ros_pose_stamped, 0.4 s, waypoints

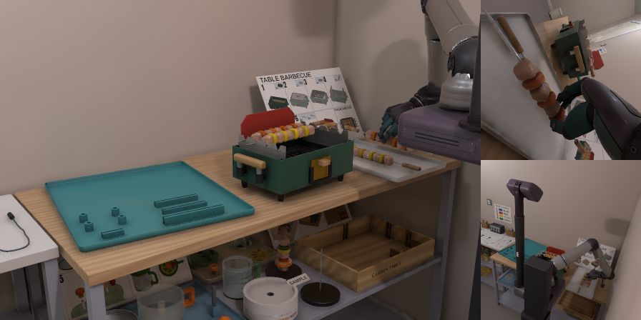R 492 -243 73, 51 20 -84, -11 98 17, 26, tips 15 25 124, 24 66 126, 6 66 125, -10 42 56, -22 42 51. Base. Camera -625 1162 520, 78 -56 -29, -58 -81 -1
pose: {position: {x: 0.4915, y: -0.2426, z: 0.0734}, orientation: {x: -0.029, y: 0.958, z: 0.096, w: 0.267}}
gripper: {position: 0.0256}
thumb: {thumb_x: 0.0152, thumb_y: 0.0253, thumb_z: 0.1245}
index: {index_x: 0.0237, index_y: 0.0657, index_z: 0.1263}
middle: {middle_x: 0.0064, middle_y: 0.0660, middle_z: 0.1252}
ring: {ring_x: -0.0103, ring_y: 0.0417, ring_z: 0.0562}
little: {little_x: -0.0218, little_y: 0.0419, little_z: 0.0510}
base: {forward: 0.0000, left: 0.0000, turn_left: 0.000}

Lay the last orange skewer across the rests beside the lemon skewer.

pose: {position: {x: 0.4944, y: -0.2043, z: 0.1691}, orientation: {x: 0.038, y: 0.957, z: 0.089, w: 0.273}}
gripper: {position: 0.0111}
thumb: {thumb_x: 0.0170, thumb_y: 0.0448, thumb_z: 0.1192}
index: {index_x: 0.0221, index_y: 0.0537, index_z: 0.1230}
middle: {middle_x: 0.0059, middle_y: 0.0570, middle_z: 0.1223}
ring: {ring_x: -0.0102, ring_y: 0.0436, ring_z: 0.0554}
little: {little_x: -0.0214, little_y: 0.0419, little_z: 0.0507}
base: {forward: 0.0000, left: -0.0006, turn_left: 0.000}
